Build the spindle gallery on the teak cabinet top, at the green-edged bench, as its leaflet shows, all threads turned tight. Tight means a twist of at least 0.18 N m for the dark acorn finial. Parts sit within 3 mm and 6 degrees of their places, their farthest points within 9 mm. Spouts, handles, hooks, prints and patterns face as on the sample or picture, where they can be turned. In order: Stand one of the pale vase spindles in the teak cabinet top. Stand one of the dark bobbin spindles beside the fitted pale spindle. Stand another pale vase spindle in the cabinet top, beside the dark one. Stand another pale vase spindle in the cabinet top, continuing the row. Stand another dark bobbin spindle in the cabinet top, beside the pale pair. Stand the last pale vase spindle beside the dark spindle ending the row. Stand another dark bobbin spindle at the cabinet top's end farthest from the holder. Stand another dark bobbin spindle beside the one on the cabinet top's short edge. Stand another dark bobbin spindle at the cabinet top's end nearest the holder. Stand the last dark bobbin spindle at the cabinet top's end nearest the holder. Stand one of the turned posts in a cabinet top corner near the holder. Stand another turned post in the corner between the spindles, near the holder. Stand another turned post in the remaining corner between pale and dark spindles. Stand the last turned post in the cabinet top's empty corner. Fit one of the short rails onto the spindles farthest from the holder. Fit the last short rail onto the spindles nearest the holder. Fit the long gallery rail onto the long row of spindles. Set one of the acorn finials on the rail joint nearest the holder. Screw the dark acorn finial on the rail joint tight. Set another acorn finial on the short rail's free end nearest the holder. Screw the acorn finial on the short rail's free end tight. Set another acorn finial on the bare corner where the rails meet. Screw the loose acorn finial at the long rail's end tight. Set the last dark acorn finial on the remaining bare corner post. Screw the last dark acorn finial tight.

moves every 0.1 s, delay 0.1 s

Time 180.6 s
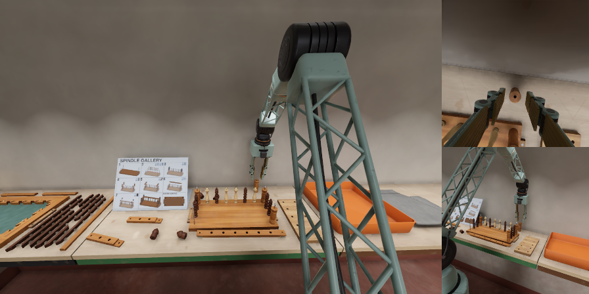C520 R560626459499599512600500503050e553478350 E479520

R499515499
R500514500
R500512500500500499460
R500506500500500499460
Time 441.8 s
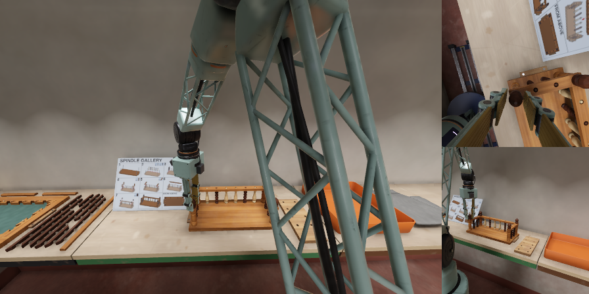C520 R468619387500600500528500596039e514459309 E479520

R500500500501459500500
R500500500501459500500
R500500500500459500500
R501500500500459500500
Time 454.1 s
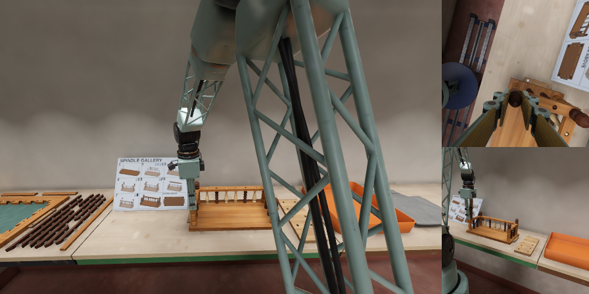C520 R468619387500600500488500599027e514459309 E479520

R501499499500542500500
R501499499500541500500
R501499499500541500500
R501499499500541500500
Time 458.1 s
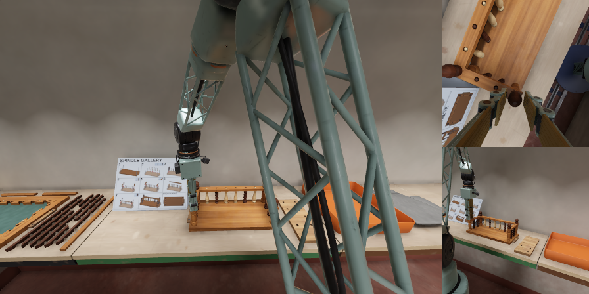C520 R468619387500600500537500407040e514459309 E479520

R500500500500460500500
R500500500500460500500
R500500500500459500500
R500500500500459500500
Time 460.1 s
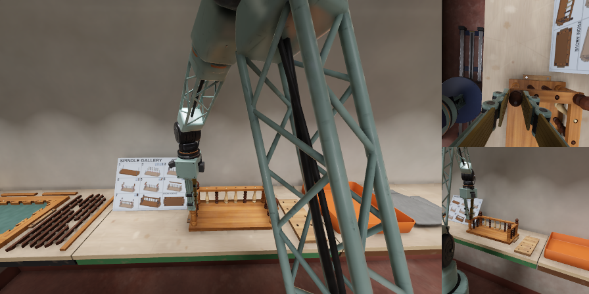C520 R468619387500600500505500600028e514459309 E479520

hold
R500499499500500500500
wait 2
R500499499500517500500
R500499499500534500500
R500499499500541500500
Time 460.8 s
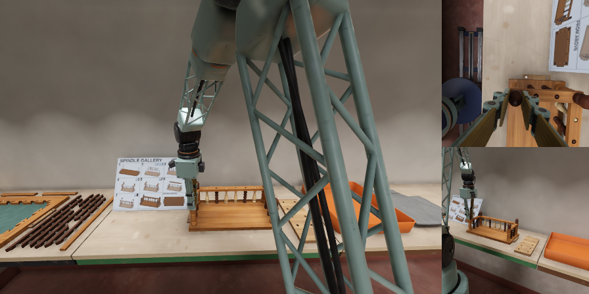C520 R468619387500600500513500599027e514459309 E479520

R500499500500541500500
R500499500500542500500
R500499500500542500500
R500499500500541500500
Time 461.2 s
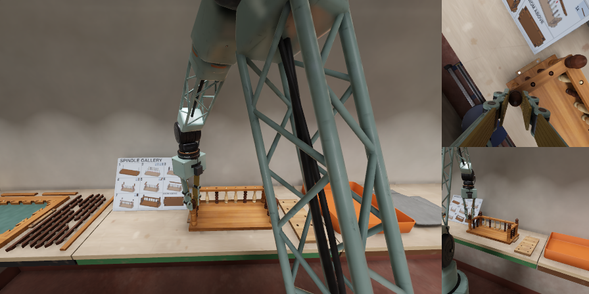C520 R468619387500600500568500574027e514459309 E479520

R500499500500540500500
R500499500500541500500
R500499500500541500500
R500499500500541500500
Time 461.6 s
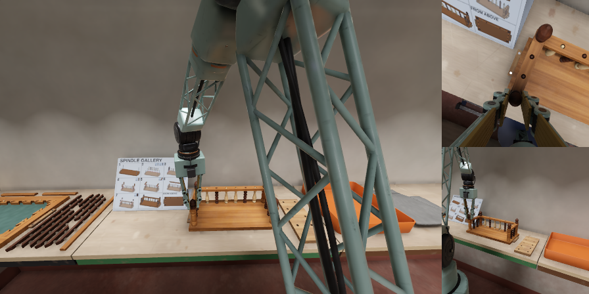C520 R468619387500600500598500522027e514459309 E479520

R500499500500541500500
R500499500500541500500
R500499500499541500500
R500499500499541500500
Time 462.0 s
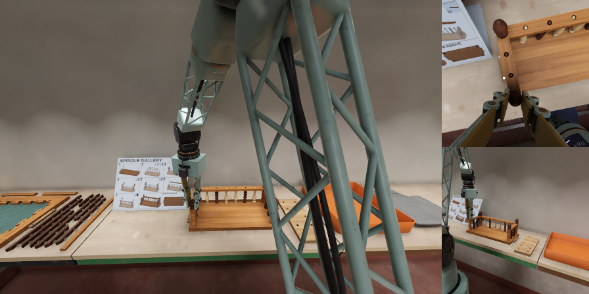C520 R468619387500600500593500462027e514459308 E479520

R501499500500541500500
R501499500500541500500
R501499500500541500500
R500499500500541500500
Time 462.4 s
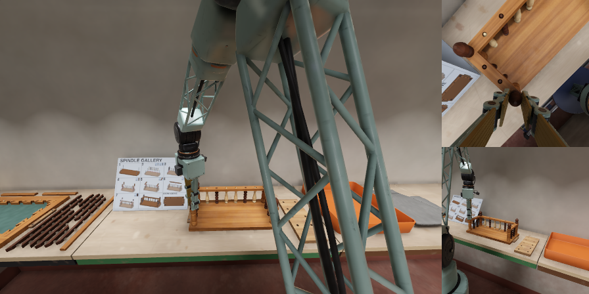C520 R468619387500600500554500416027e514459309 E479520

R500499499500541500500
R500499499500541500500
R501499499500540500500
R501499499499533500500
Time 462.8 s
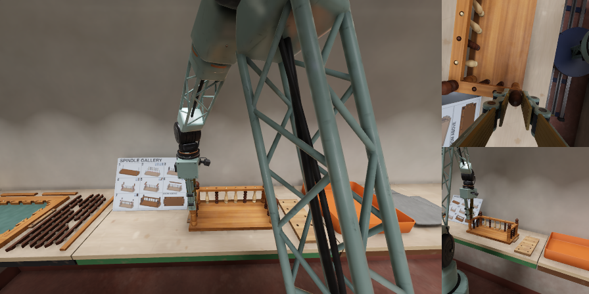C520 R467619387499600500498500400028e514459308 E479520

R501500499499524500500
R500500499500515500500
R500500500500510500500
R500500500500508500500
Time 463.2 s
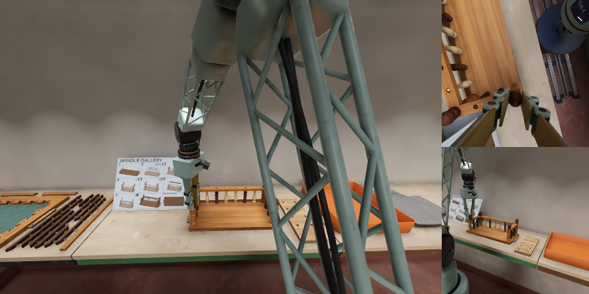C520 R468619387499600500462500408027e514459309 E479520

R500500500500507500500
hold
hold
R500499500500505500500
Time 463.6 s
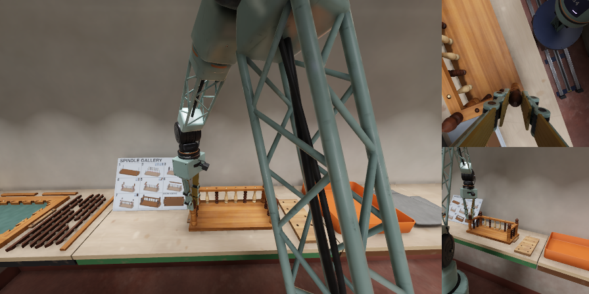C520 R468619387499600500454500411027e514459309 E479520

R500499500500508500500
R500499499500509500500
R500499500500508500500
R500500500500507500500
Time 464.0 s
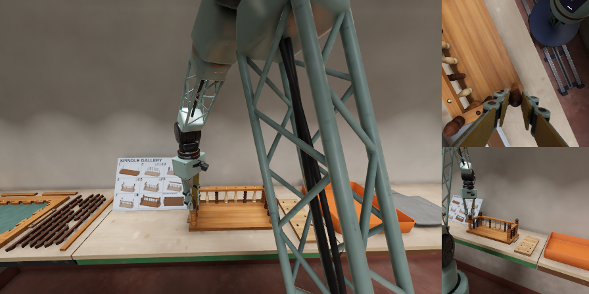C520 R468619387500600500447500415027e514459308 E479520

R500500500500506500500
hold
hold
R500500499499501500514
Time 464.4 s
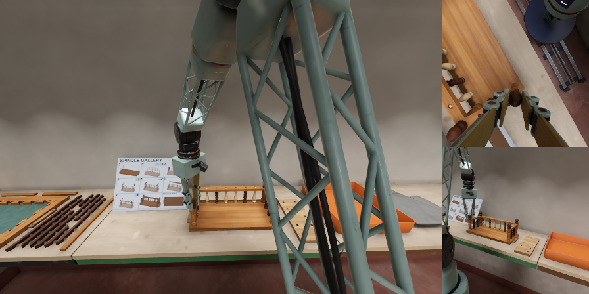C520 R468619387500600500441500419027e514459308 E479520

hold
R500500500500501500500
hold
hold
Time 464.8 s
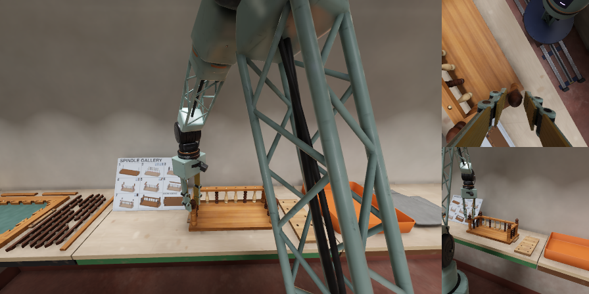C520 R468619387500600500440500420042e514459309 E479520

hold
R500492500
R500483500
R500472499
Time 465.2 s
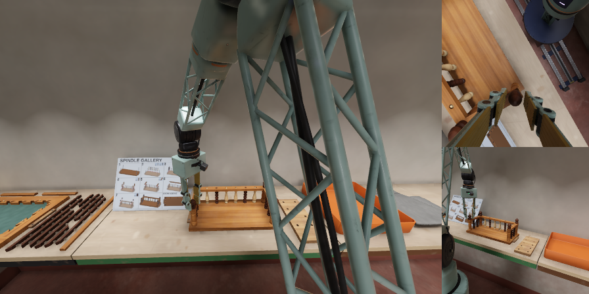C520 R468617387500600500440500420042e514459308 E479520

R500465497500500500540
R500460491500500500540
R501459485500500500540
R501461482499500500538
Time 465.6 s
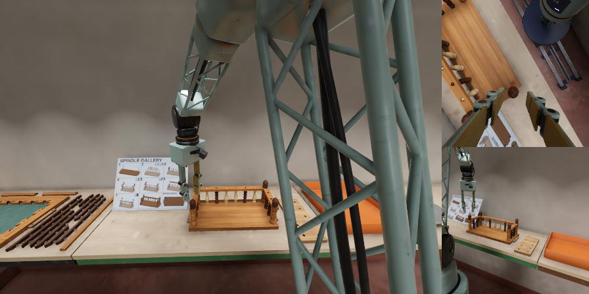C520 R468601385499600501440500420059e519455299 E479520

R501464482
R500472486
R500481490499500499500
R500491495
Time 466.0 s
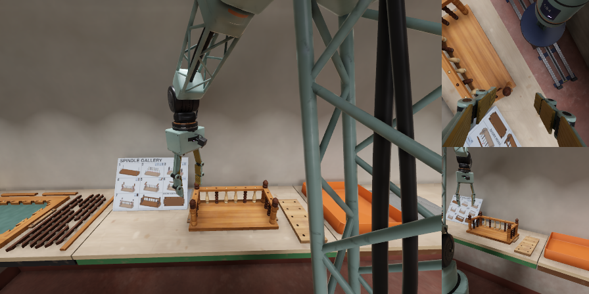C520 R468587378499600501440500420090e525452288 E479520

hold
hold
hold
hold
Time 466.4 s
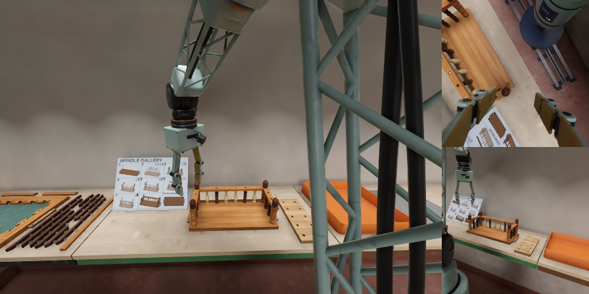C520 R468586377500600500440500420090e525451287 E479520

hold
hold
hold
hold
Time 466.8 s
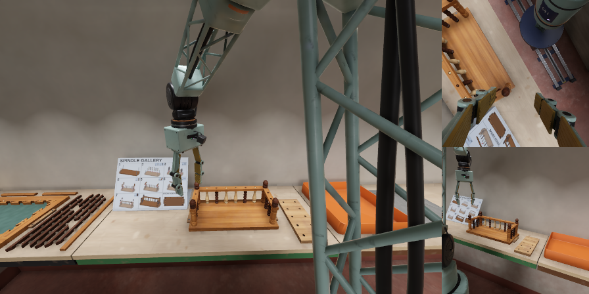C520 R468586377500600500440500420090e525452287 E479520

hold
hold
hold
hold
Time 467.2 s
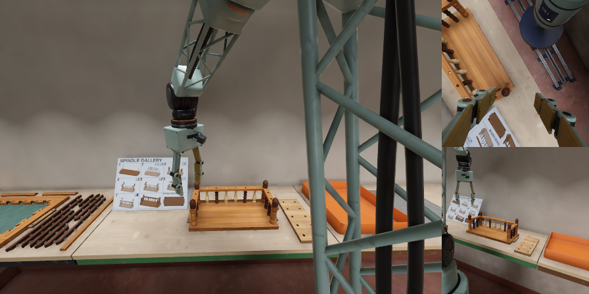C520 R468586377500600500440500420090e525452287 E479520

done
